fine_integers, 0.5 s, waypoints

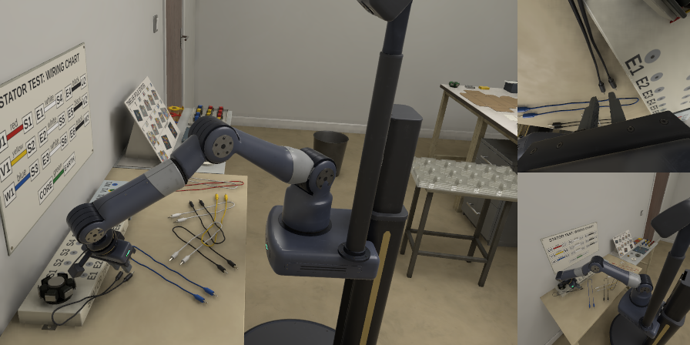R 554 246 56, -17 -49 -85, 95 -32 0, 21. Base. Camera 274 1225 794, -4 -91 -42, -100 2 7
55360,24598,5598,22390,16067,-6280,2052,0,0,0

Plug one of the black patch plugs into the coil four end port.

54603,23055,1379,21682,16795,-6102,2052,6,7,-3
